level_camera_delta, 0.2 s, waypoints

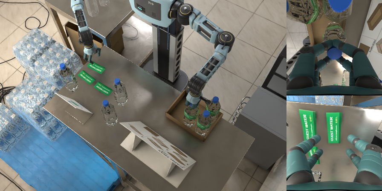R -414 1718 1205, 0 100 0, 54 0 84, 56, tips 19 -36 131, 19 36 132, -19 36 131, -19 -36 131. L 193 1576 779, 0 100 1, -60 1 -80, 0, tips 20 2 128, 19 -8 129, -19 -7 129, -19 8 129. Base. Camera 1840, -4 88 47, 100 5 0

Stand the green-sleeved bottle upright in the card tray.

R500500500500500500501t500500500i500500500m500500500r500500500 L500501500500500500500t499484488i500529478m500527479r500470478 B500500500
